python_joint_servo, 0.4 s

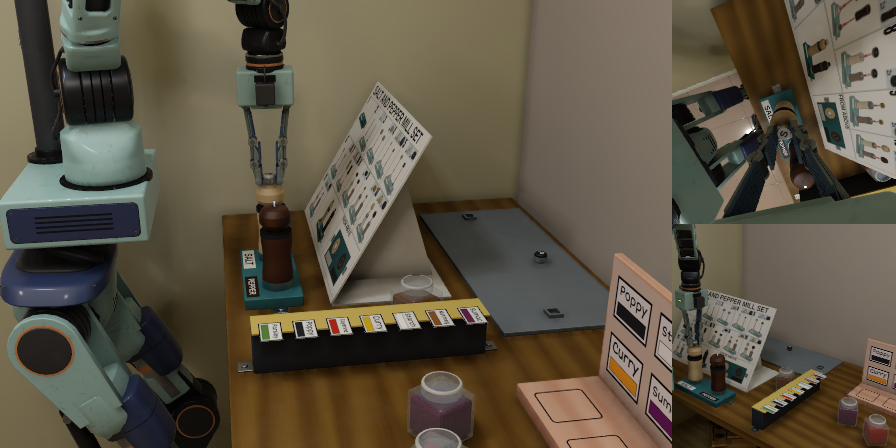R joints 79 25 99 141 -35 49 -40, 301 41 185, 0 -1 -100, 100 -7 0, 23. Torso joints 374. Base. Camera 235 -1287 599, 13 92 -36, 99 -14 -1
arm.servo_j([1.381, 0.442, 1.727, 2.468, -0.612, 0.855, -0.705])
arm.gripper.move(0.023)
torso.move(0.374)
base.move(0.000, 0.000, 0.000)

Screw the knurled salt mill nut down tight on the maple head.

arm.servo_j([1.517, 0.193, 1.759, 2.471, -0.304, 0.735, -0.119])
arm.gripper.move(0.000)
